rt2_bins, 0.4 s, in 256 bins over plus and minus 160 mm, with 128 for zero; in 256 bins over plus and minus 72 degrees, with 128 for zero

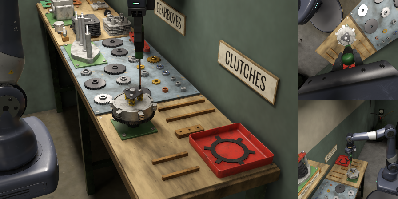R 463 100 309, -1 -1 -100, 44 90 -1, 31. Base. Camera 83 -880 715, 33 79 -51, 92 -39 0

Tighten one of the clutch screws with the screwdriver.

0 128 128 124 128 128 125 206 128 128 128
